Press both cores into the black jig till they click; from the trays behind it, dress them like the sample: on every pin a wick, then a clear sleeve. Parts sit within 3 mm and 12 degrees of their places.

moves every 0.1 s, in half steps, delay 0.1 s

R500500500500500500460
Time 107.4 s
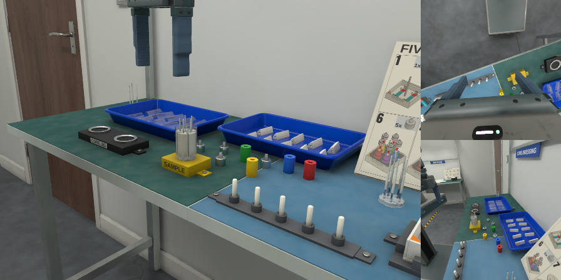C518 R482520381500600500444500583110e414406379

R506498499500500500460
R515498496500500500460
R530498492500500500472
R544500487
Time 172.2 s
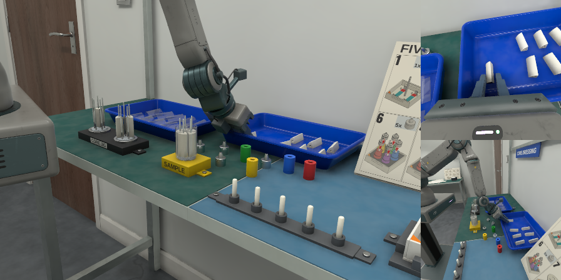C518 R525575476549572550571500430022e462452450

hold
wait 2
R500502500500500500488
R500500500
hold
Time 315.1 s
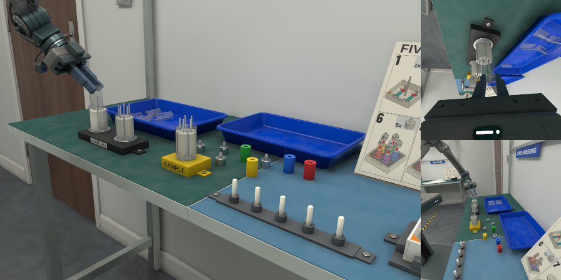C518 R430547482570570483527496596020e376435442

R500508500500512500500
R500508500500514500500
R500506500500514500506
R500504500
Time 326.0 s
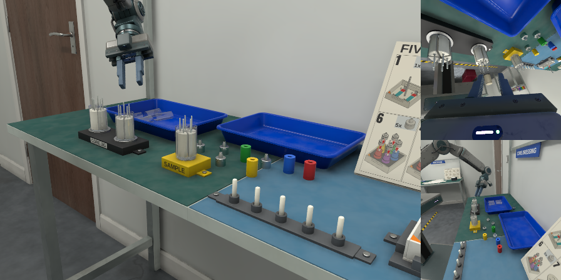C518 R453541474522578441595469496033e414446440

R495520593590492464500
R494526590594498476500
R494536587592504492500
R495544583589508503500
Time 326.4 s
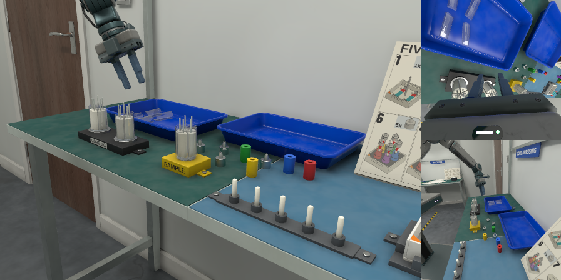C518 R452546493540592497588461474033e407433433

R495556575581514514500
R494566567570516523500
R498572548551514525500
R502570528535510520500
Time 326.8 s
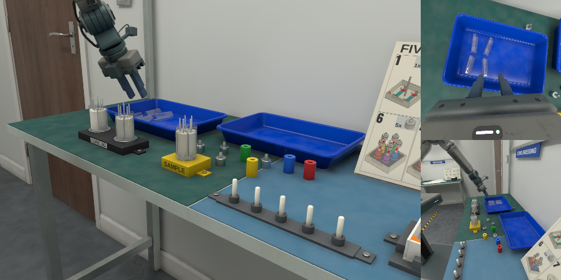C518 R451558506531587538587490452033e405438438

R502554514521506512500
R502536504
R502518501
hold
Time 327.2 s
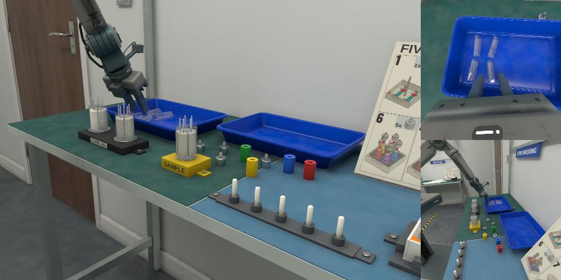C518 R451567508527585545586499450033e404444443

R503500500502500501500
R501500498
R501500498500500500500
hold
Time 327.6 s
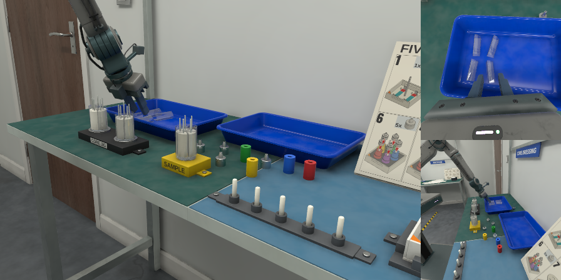C518 R451567508527585546586500450033e405444443

hold
R500510500500498500500
R502522501e506516509
R502532501500496500500e505524514
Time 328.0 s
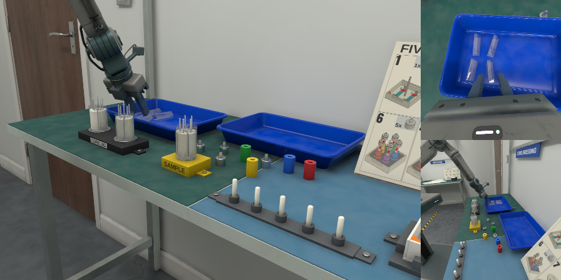C518 R451569508526585546587500451033e405446444

R502536501500498500493e500528517
R500530500e497524518
R497522500
R500512500
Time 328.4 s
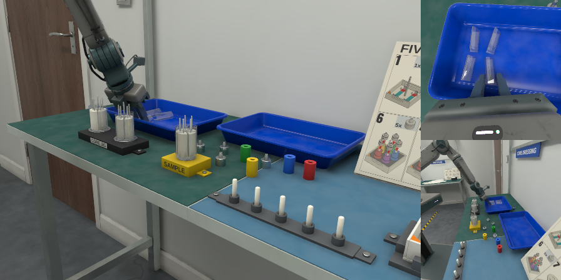C518 R451575508526585546587500451026e405450447

R501508498
hold
hold
R500502500500500500497
R500500500
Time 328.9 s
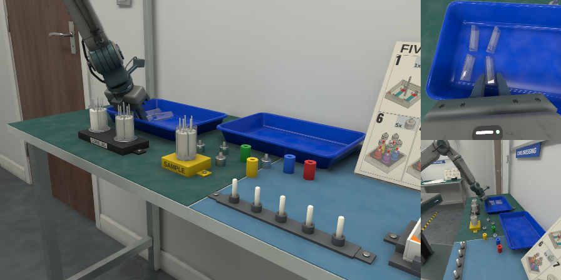C518 R451575508526585546587500451026e405451448

R500500500500500500497
hold
hold
hold
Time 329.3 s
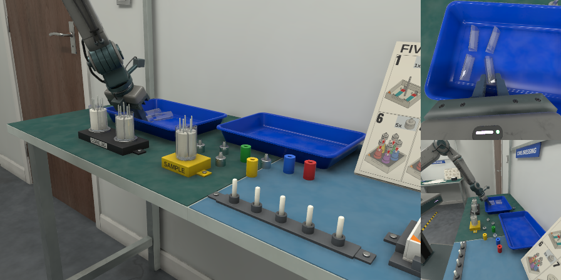C518 R451575508526585546587500451021e404451448

hold
R500492500
R501482498
R501460496496496495500
R503440490491490489500
R501418478482480477500
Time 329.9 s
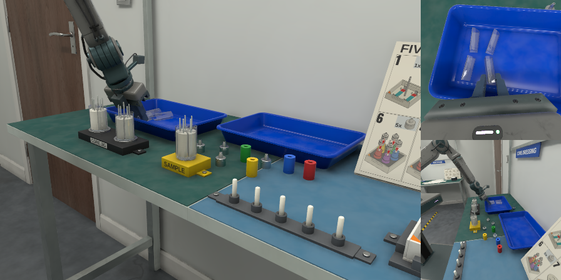C518 R452570508527585545588497453021e403445444

R502406460470470466500
R502400442456460456500
R503404428443454449500
R503418421431450448500e458446455
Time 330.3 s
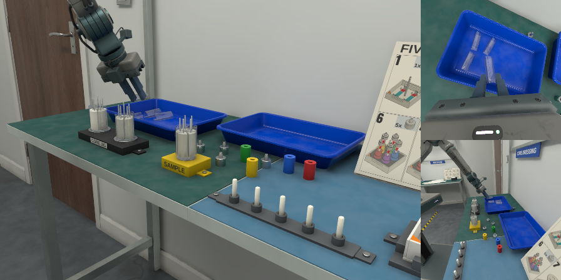C518 R452548497543586529590460485021e394430435

R503432418423450449500
R500446418415450453500
R499454420412452458500
R497466422409458469500
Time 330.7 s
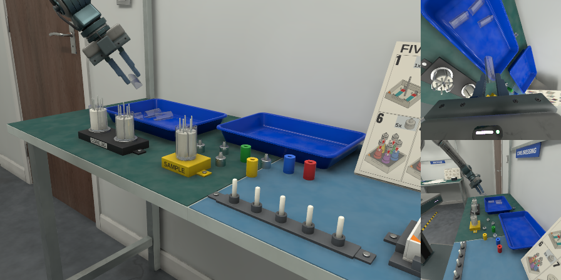C518 R452537482562578504572441537021e388424429

R496474428409462476500
R497486436414468482500e484520525
R496496448422472488500e485526531
R497506463437480494500
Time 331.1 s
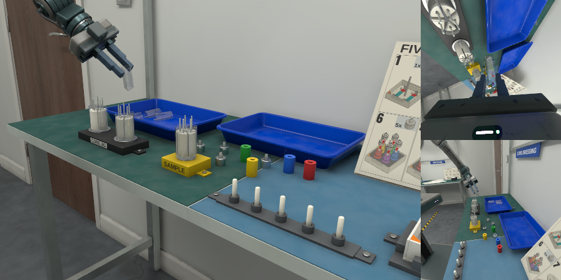C518 R451533467576560476546475585021e385427433

R500512476455486497500
R501512486474492498500
R499510494488496499500
R498506499497500500500
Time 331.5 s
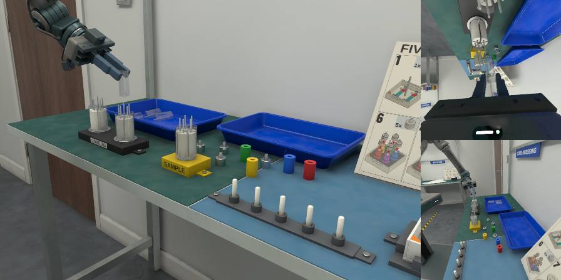C518 R451534464579553469540494591021e385431437

hold
hold
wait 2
R499506502
R499512502
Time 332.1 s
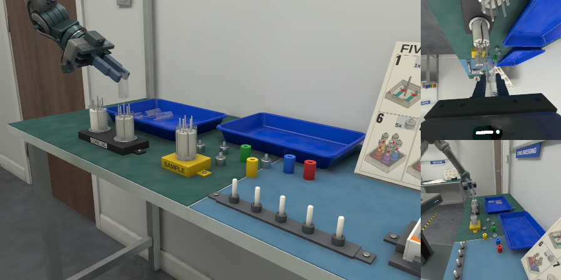C518 R451535464579553469540494591021e385431437

R498518503
R499520502500498500500
R500528500
R500532500
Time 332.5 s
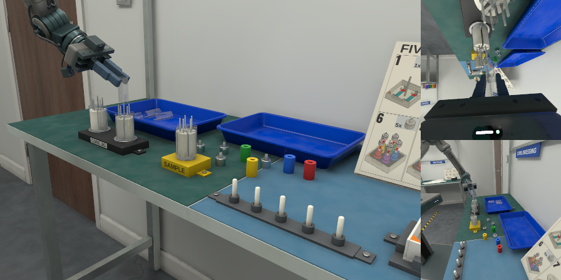C518 R450539464579553469540494592021e386434440

R500530500
R500520500
R501512496
R501508496500502500500
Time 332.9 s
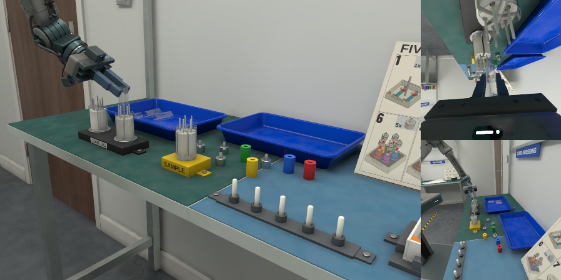C518 R450545464579553469539494592021e386437443

R501508496
R501506498
R501508498
R501510498
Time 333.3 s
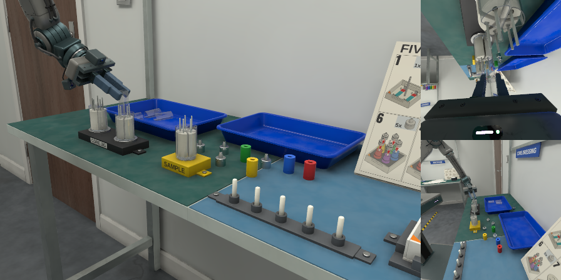C518 R451546464579553469540494591021e386438444

R500512500500498500500
R500508500500498500506
hold
hold
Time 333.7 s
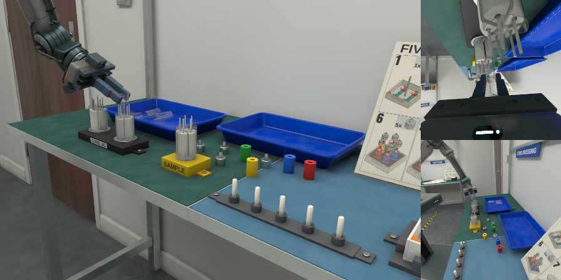C518 R451548463579553469540494592027e386439444

R500500500
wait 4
R500486500
R500472500501500498500
R501466508515502493500
